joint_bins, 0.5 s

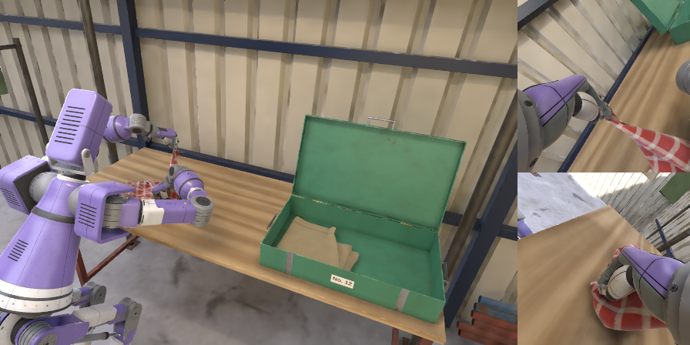R joints 104 42 -72 103 97 -67 -43, 486 -49 31, 3 0 -100, -12 99 0, 0, tips 15 43 122, 20 55 125, 4 55 124, -12 51 122. L joints 132 24 -74 95 59 -70 37, 632 -34 263, 31 -3 -95, -80 54 -27, 0, tips 14 -57 119, 22 -46 124, 4 -49 125, -13 -47 122. Torso joints 264. Base. Camera -525 -976 947, 81 34 -48, 41 -91 4

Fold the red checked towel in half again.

134 129 132 130 132 122 132 0 128 128 128 128 128 128 128 128 128 128 128 128 128 128 128 128 128 128 128 0 128 128 128 128 128 128 128 128 128 128 128 128 128 128 128 128
